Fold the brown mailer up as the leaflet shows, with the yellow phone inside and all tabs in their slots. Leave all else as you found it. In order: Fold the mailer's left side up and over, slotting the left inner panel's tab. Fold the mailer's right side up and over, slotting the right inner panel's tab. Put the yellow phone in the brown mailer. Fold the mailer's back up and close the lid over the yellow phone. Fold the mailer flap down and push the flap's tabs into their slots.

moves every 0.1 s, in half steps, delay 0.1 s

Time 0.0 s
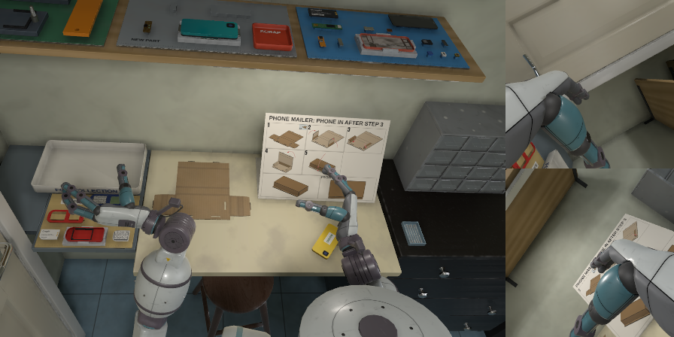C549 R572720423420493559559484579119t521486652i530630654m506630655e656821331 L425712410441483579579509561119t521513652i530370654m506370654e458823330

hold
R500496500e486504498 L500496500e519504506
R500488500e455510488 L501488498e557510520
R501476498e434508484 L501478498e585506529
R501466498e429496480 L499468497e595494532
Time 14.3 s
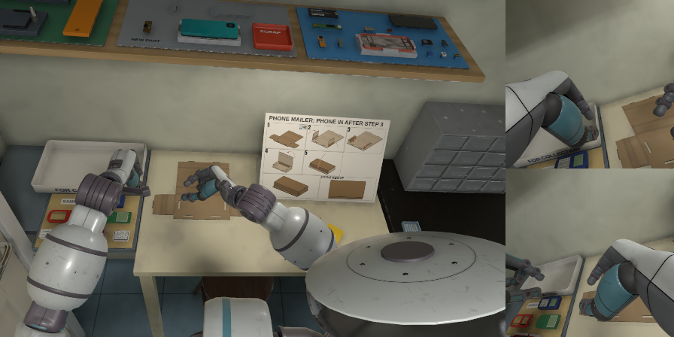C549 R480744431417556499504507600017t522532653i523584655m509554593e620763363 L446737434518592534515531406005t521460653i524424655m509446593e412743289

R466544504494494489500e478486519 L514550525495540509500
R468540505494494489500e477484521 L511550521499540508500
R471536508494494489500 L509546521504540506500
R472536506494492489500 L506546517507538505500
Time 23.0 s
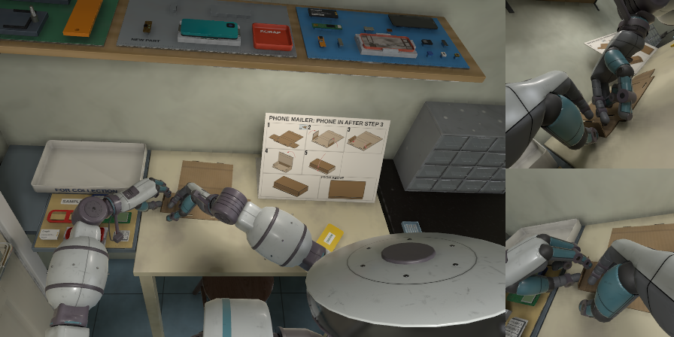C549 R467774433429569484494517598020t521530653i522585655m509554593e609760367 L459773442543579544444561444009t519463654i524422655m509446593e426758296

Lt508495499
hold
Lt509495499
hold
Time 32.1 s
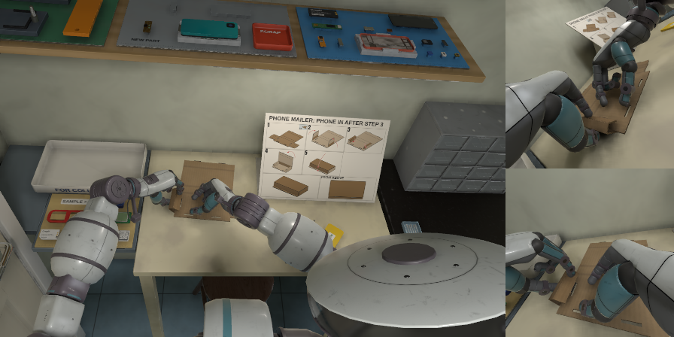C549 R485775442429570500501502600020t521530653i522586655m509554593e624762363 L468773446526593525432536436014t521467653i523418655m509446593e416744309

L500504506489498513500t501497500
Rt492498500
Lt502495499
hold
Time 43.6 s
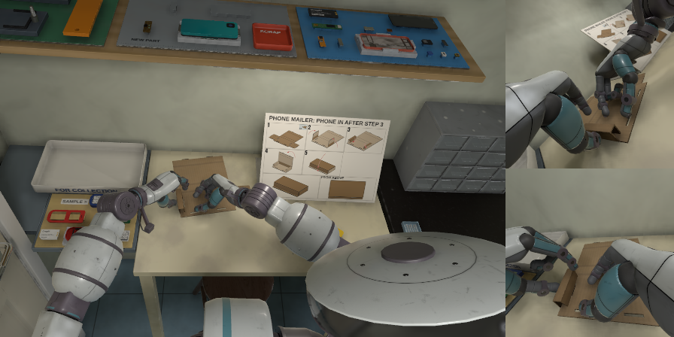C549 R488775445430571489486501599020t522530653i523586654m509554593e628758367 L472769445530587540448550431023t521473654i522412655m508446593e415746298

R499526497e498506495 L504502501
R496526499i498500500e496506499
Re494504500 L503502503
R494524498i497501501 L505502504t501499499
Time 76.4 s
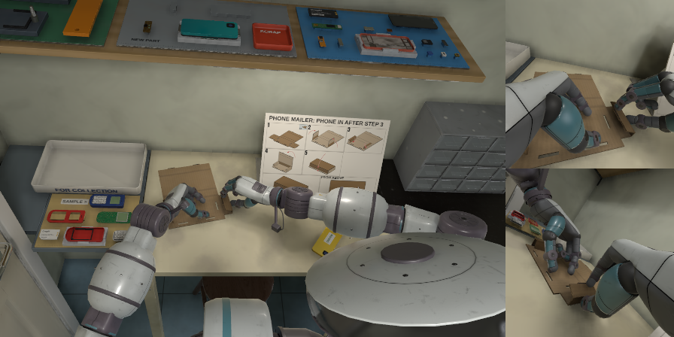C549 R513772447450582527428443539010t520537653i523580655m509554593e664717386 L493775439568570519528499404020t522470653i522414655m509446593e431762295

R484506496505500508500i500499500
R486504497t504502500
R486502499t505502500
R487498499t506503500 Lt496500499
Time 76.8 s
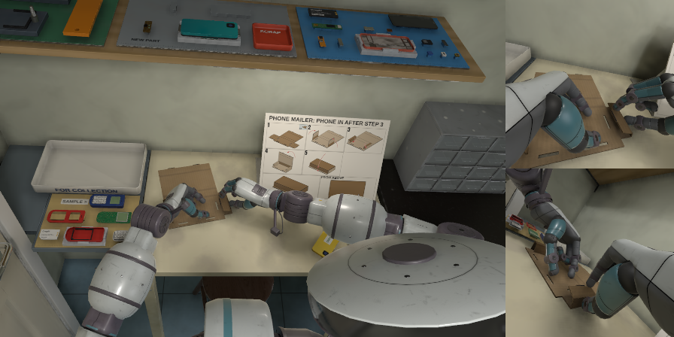C549 R511772446447579530430439538011t518535654i524579655m509554593e664724382 L493775439568571519528499404020t522470653i522414655m509446593e431762295

R490494498 Li499499499
R490492498500500504500t507506499
R489490496503498508500t508507499 Lt495499500
R488490493505498510500
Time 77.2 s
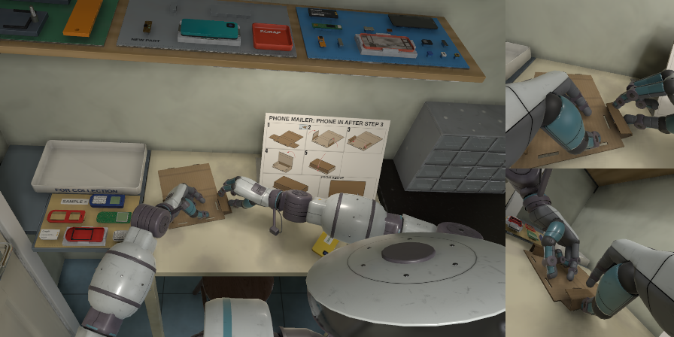C549 R511770446446578530431438537012t518534654i524579655m509554593e663724382 L492775439568571519528499404020t522471653i522414654m509446593e431762294

R486488492506500513500t509508498
R484490492507500516500t509508498
R481492493507500516500t509509498
R481496493506500513500t508506499
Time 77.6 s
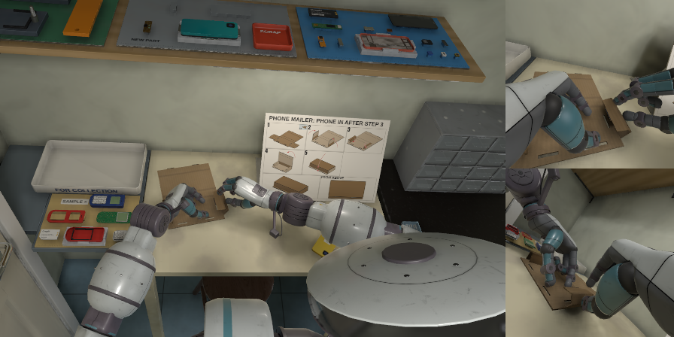C549 R509767445440572533436431534007t522539652i524579655m509554593e663732377 L492775439568571519528498404020t521470653i522413654m509446593e431762295

R483498493505500510500
R487498495503500508500t503502500
R488498497
Rt500500501 Lt495501500i498500501
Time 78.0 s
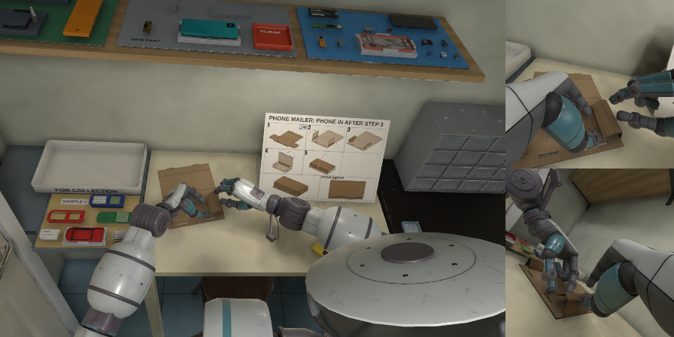C549 R506766444435568535440426532005t526541652i524579655m509554593e661741372 L492775439568571518528498404020t521470653i522413654m509446593e431762295

R504500501499500502500t499497501i500502500
R521502506t498496500
R531508510t498496500
R532518512t497494500i499501499
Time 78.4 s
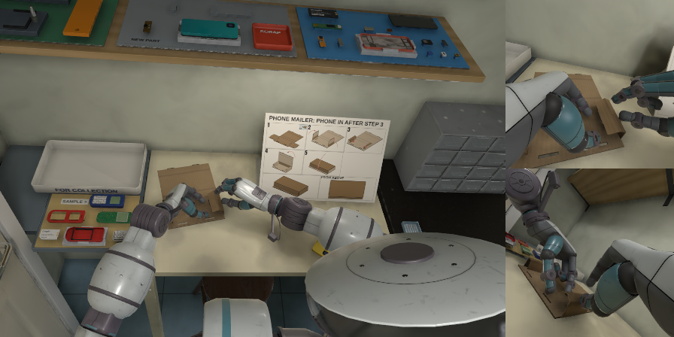C549 R509766444435567535441426532007t524540653i524580655m509554593e662742371 L492775439568571519528499404020t521470653i522414655m509446593e431762295

R522526509t498493501
R505526504499500497500t498493501
R490518503496500494500t499497500i500501500
R488508504494500487500t500501500
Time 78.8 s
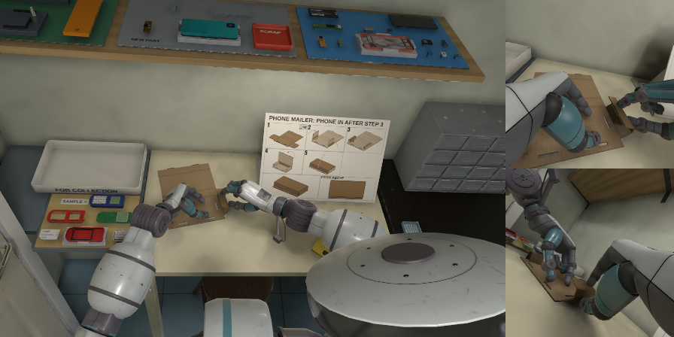C549 R512770445436568535440427532014t521533653i523581654m509554593e664742369 L492775439568571519528499404019t521470653i522414655m509446593e431762295

R490506505489500483500
R490506505488500480500t500503500i500499500 Li498499499
R490506505488500480500t501506499i501495499m500500497
R492504505489500479500m500499496e485400565
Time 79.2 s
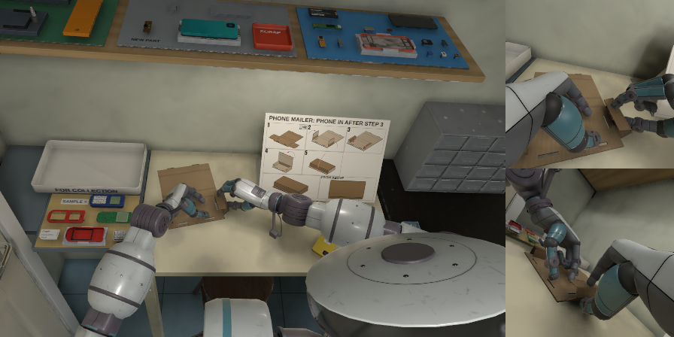C549 R510771445444577530432436537013t521535653i523581655m509554593e663730379 L492775439568571519528499404019t521470653i522414655m509446593e431762295

R493504506489500479500t501506499i500494499m500500496e479390565
R493502508487500478500t501506499i500493499m500500496e472390562 Lt495502500
R491504507486500475500i500495499m500500496e462384560 Li499500500
R491504507485500473500t502505499i500498499m500500496e445366564
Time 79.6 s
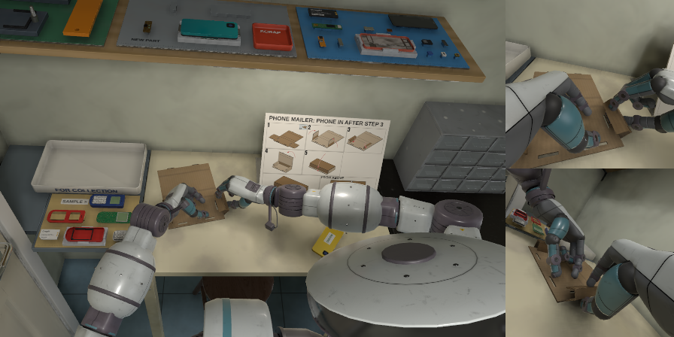C549 R509772445456587524424450541011t520535653i523578654m509554587e659711391 L492775439568571519528498404020t521470653i522413654m509446593e431762295

R492504510484500470500t503503500i500499500m500500496e434354560
R494506510486500471500t503502500i500501500m500501498e425362550
R496504509489502479500m500500501e436390533
R499502508494502489500t502502499i499502500m500500503e461438517
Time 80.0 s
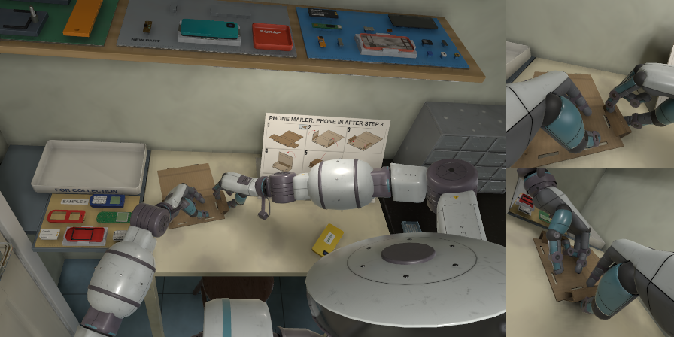C549 R508773446473595515416469545012t521534653i524579654m509555583e647685402 L492775439568571519528498404020t521470653i522413654m509446593e431762295

Rm500500504e484476507
Rm500500503 Lt495502500
Rt502505499i500497500 Lt495503500
Rt502509499i501493499m500500499
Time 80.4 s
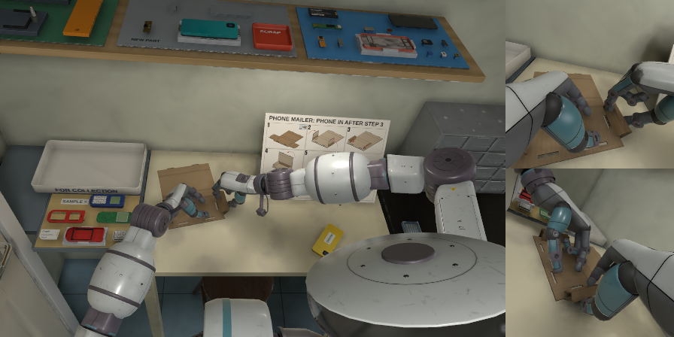C549 R508773446476596513415472546014t521534653i523581654m509554587e643677404 L492775439568571519528498404020t521470653i522413654m509446593e431762295

R497502503t502514497i501489497m500500497
R493502502501500503500t502512497i501491497m500500496
Rt502509498i500494499m500500496
R496504500t502507499i500496500m500500496
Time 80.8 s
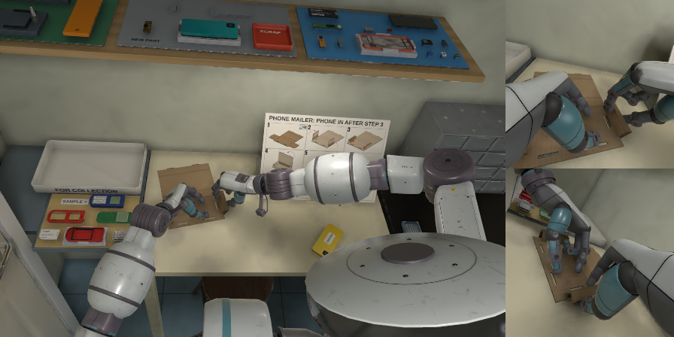C549 R507773446475596514416471545011t520536653i524579654m509554584e643678404 L492775439568570519528498404020t521470653i522414654m509446593e431762295

R496502500499500502500i500496499m500500497 Li499500501
Rt503505499i500497499m500501497
Rt503504499i500499499m500501499
Rt503503500m500500502
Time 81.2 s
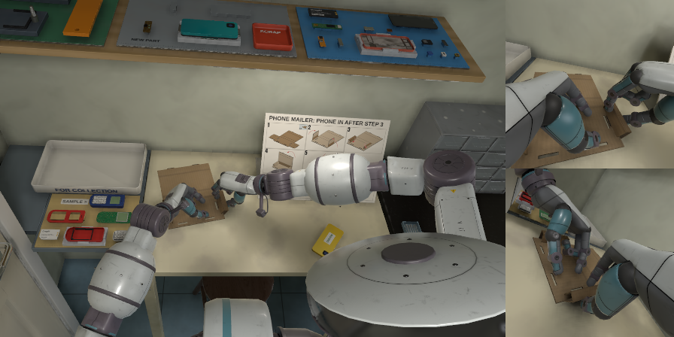C549 R507773446474595514416470545011t520535653i524579654m509555580e644679404 L492775439568571519528499404020t521470653i522415655m509446593e431762295

Rt503502500i499500500m500499504
Rt503504499i500497500m500500504 Li499499500
Rt503506499i500496500m500500501
Rt503505499m500501499 Li499498500
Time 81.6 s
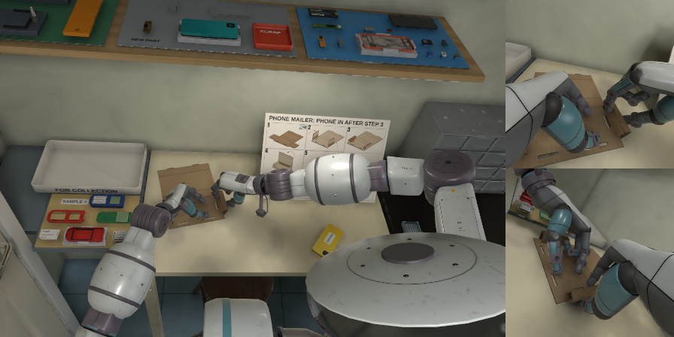C549 R507773446474595514416470545012t521535653i523580654m509555584e644679404 L492775439568571519528499404020t521470653i522415655m509446593e431762295

Rt503504499i500498499
Rt503502500i500499500
Rt501501500m500499501 Li499498500
R497502501t500499500i500500501 Li499498499
Ri500501500
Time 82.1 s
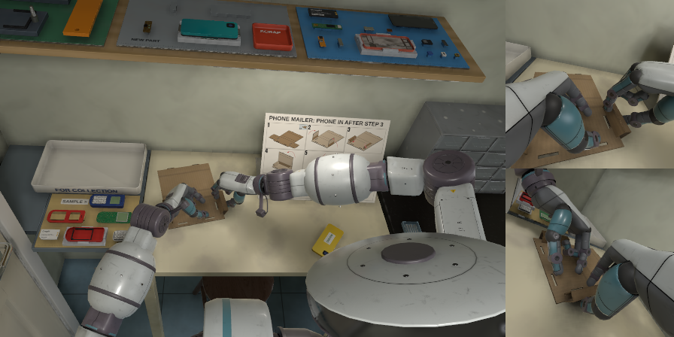C549 R507773446474595514416470545012t520535653i523580655m509555583e644679404 L492775439568571519528499404020t521470653i522414655m509446593e431762295

hold
Rt501500500
Ri500501500
Rt501500500i499501500
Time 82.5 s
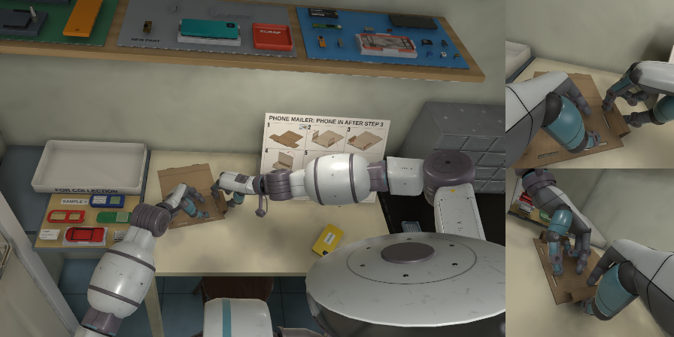C549 R507773446474595514416470545014t520534653i524581655m509554583e643680404 L492775439569570518528498404020t521470653i522413654m509446593e431762295

Li499499501
R499504504
Rt502500500
Lt495503500
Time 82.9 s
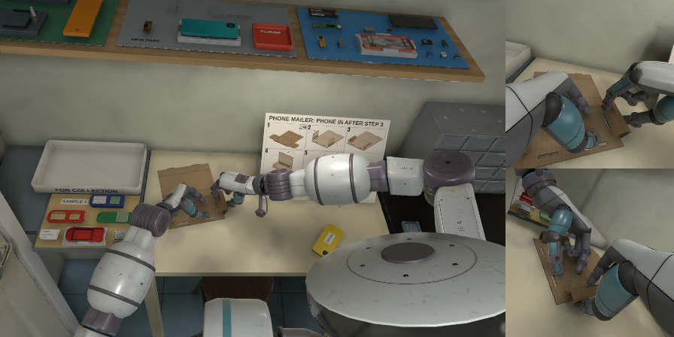C549 R507773446474595514416470545015t520533653i523582655m509554583e643680404 L492775439568571519528498404020t521470653i522414655m509446593e431762295

R501504503
hold
hold
hold
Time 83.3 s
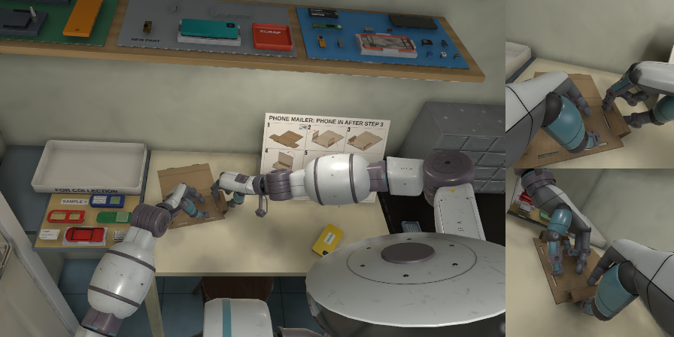C549 R507773446474595514416470545015t521533653i523582655m509554583e643680404 L492775439568571519528499404020t521470653i522414655m509446593e431762295

R493506502494500489500t501501500
R490506505490500481500
R489502506493500484500i500499499
hold
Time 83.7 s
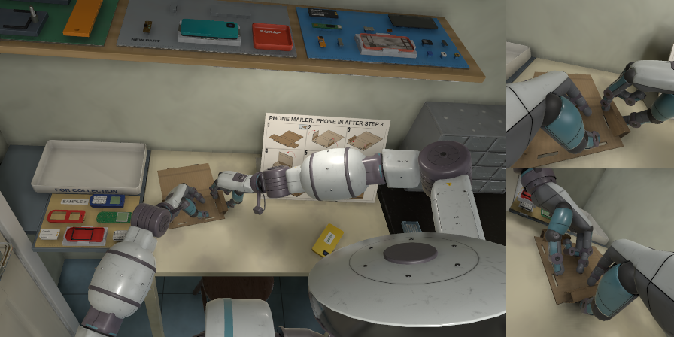C549 R506773446480597511414477546015t521533653i523583655m509554583e636671406 L492775439568571519528498404020t521470653i522414655m509446593e431762295

R503502503i501499500
hold
Rt501504499i500499500m500500509
Rt501507499i500495499m500500506
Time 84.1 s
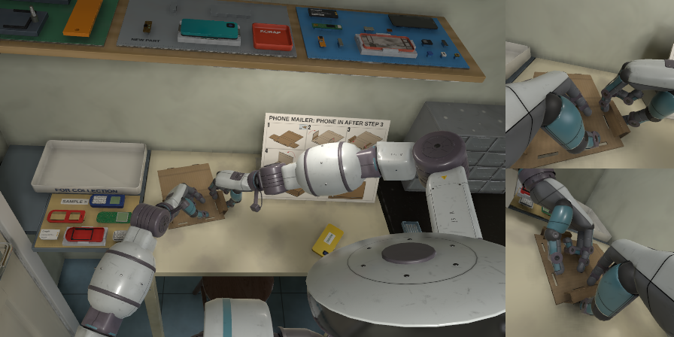C549 R506774446482598509414480546015t521533653i524582655m509554583e633667407 L492775439568571519528498404020t521470653i522414655m509446593e431762295

R497502501t501508498i500494498m500501499
Rt501506499i500495499m500500496
Ri500496499m500500496
Rm500500496 Lt495503501
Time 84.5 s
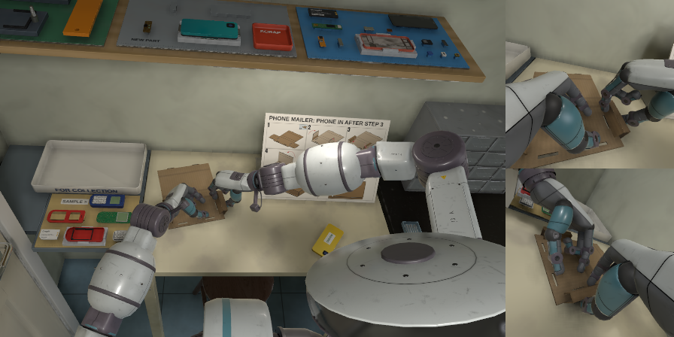C549 R506774446483598509413480546013t521535653i523582654m509555586e633667407 L492775439568570519528498404020t521470653i522414655m509446593e431762295

Rt501504499i500497499
hold
R497502501498502495500t501503500i500498500e484486502 Lt495504500
R493504502492502488500t501504500i500496500e455458504
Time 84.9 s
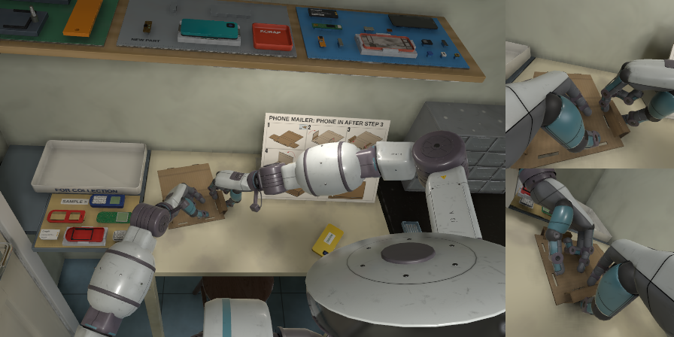C549 R506774446483598509413480546013t521535653i523582654m509555582e633667407 L492775439569570518528498404019t521470654i522414655m509446593e431762295

R490504503492500486500t502506499i501494499m500501499
Rt502505499i501496499 L503516499500500500500
Rt502505499i500499499
Rt502504499i500501500m500499501
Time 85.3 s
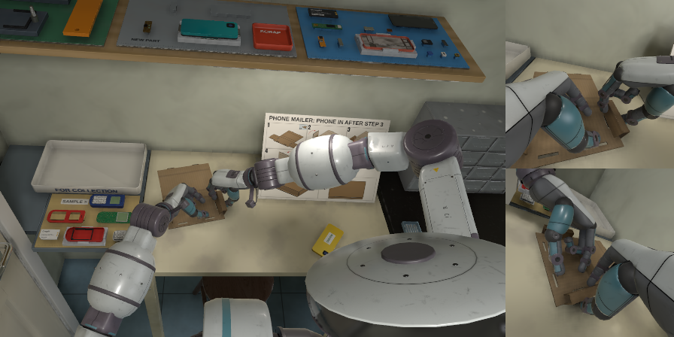C549 R505774446489599506412488546014t520534653i524580654m509555581e625659407 L492775439569570519528498404020t521470653i522414655m509446593e431762295

Rt502503499m500499503
R497504501497502497500t502508498i500494499m500499504e491494501
R495504502497502492500t503517496i502485496m500500502e470480501
R495504502497500492500t505527492i504476492m500501499e466472500 Lt495505500
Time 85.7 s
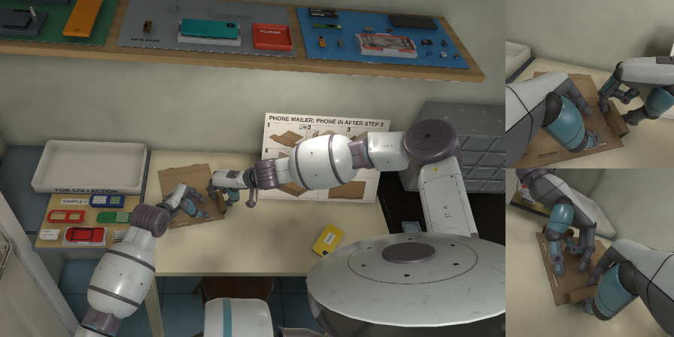C549 R505774446490599505412489547013t520535653i523581654m509554584e624659407 L492775439569570519528498404020t521470653i522414655m509446593e431762295

Rt505528491i504475491m500500497
Rt505526492i503478493m500500496
R500502504498502499500t506524493i502481494
R500502504t507522494i502482495m500501497
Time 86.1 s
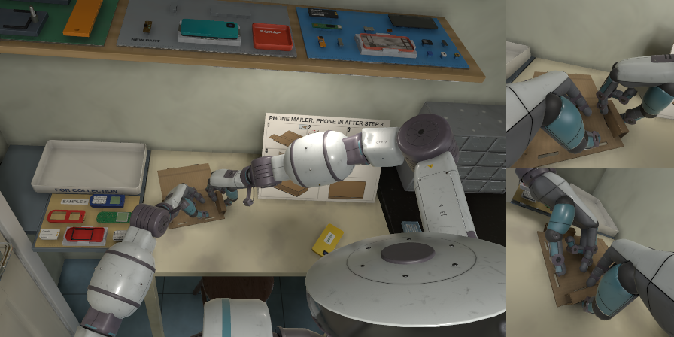C549 R505774446493600504412492546009t518537652i524578653m509555582e620655407 L492775439569570519528499404020t521470653i522414655m509446593e431762295

Rt507518495i502485496
Rt507515496i502489497
R499504504499502497500t507516496i501488496e496502500
R497504503498502495500i501488496e485496501
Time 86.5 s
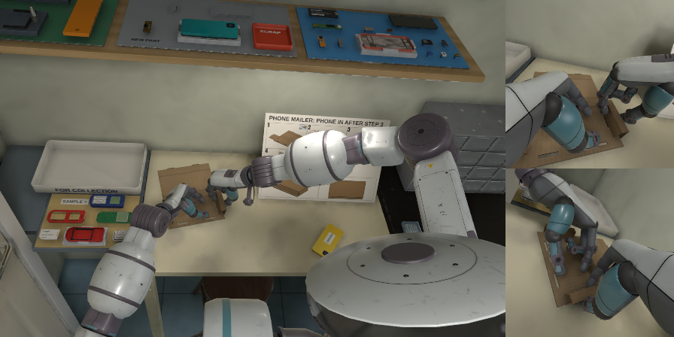C549 R505774446493600504412492546010t519537653i524578654m509556579e620655407 L492775439569570519528499404020t521470653i522414655m509446593e431762295

R495504502498502495500t507517495i501487496e483492500
Rt507520494i502485495e487492499
R497504503499502497500t508521494i502484495e494498500
Rt508523494i502483495e496502500 Li499499500
